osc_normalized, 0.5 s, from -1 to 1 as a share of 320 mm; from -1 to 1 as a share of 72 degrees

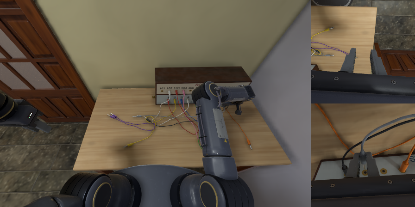R 579 -477 69, 35 1 -94, -3 100 0, 13. L 241 389 384, 10 -1 -99, 4 100 -1, 29. Base. Head 0 52. Camera 47 0 773, 61 0 -79, 0 -100 0

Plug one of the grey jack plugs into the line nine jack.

[0.034, 0.002, 0.007, 0.000, 0.000, 0.000, 0.88, 0.000, 0.000, 0.000, 0.000, 0.000, 0.000, 0.48, 0.000, 0.000, 0.000, 0.000, 0.000]
